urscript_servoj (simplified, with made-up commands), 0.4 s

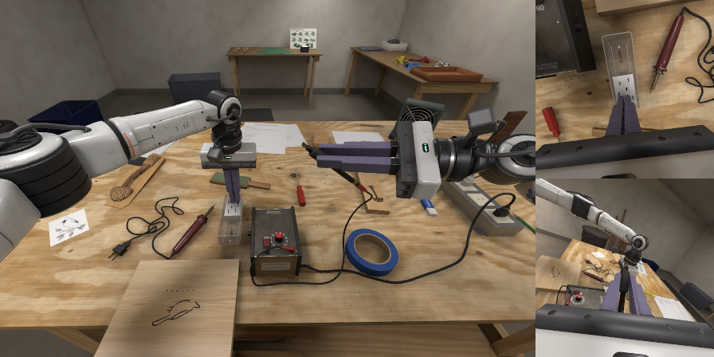R joints 45 63 -38 113 -55 41 -65, 496 -107 248, 35 92 -19, 91 -28 29, 18. L joints 90 10 -92 52 -89 88 -138, 596 93 43, 0 0 -100, -2 100 0, 3. Torso joints 389. Base. Head 0 39. Camera 156 0 469, 78 0 -63, 0 -100 0
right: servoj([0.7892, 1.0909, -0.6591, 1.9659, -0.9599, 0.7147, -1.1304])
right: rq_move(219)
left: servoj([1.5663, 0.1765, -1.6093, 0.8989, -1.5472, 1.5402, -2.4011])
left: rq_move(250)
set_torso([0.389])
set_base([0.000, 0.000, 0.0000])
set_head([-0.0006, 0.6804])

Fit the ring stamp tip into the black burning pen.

right: servoj([0.7902, 1.0909, -0.6597, 1.9671, -0.9614, 0.7140, -1.1288])
right: rq_move(255)
left: servoj([1.6263, 0.3115, -1.4943, 1.1008, -1.4574, 1.5399, -2.4031])
left: rq_move(255)
set_base([0.000, 0.000, -0.0003])
set_head([-0.0003, 0.6793])
